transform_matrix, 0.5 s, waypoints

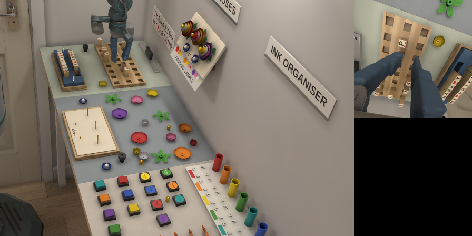R 619 -47 933, -1 0 -100, -96 28 1, 26. Base. Camera -222 -1349 1886, 54 57 -62, 79 -60 13
matrix: -0.276 -0.961 -0.005 0.619 -0.961 0.276 0.002 -0.047 -0.001 0.006 -1.000 0.933; gripper: 0.026
base: 0.000 0.000 0.000

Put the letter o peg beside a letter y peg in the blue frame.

matrix: -0.276 -0.961 0.003 0.643 -0.961 0.276 -0.001 -0.055 0.000 -0.003 -1.000 0.921
